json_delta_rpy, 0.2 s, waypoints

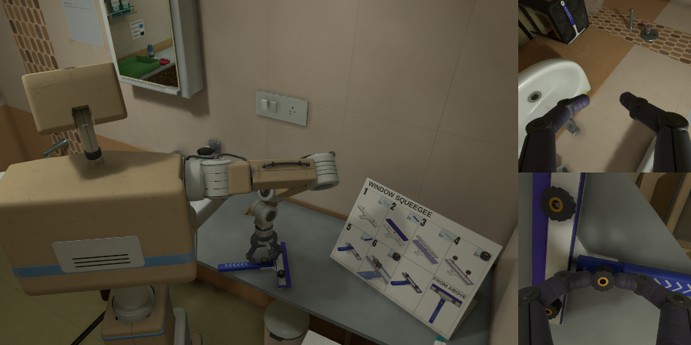R 155 -416 22, 0 0 -100, -15 99 0, 20, tips 0 -20 130, 0 17 130. L 452 286 271, 86 9 -51, 42 46 78, 35, tips 0 26 146, 0 -25 146. Base. Camera -799 -300 1076, 82 -9 -57, -11 -99 -1

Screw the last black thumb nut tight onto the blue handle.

{"right": {"position": {"x": 0.9, "y": -0.5, "z": -0.3}, "rotation": {"roll": 0.0, "pitch": 0.1, "yaw": -25.9}, "grip": 0.04, "thumb": {"thumb_x": 0.0, "thumb_y": 3.3, "thumb_z": -1.1}, "index": {"index_x": 0.0, "index_y": -5.0, "index_z": -1.9}}, "left": {"position": {"x": 0.0, "y": 0.1, "z": -0.1}, "thumb": {"thumb_x": 0.0, "thumb_y": 0.2, "thumb_z": 0.1}, "index": {"index_x": 0.0, "index_y": -0.3, "index_z": 0.1}}}
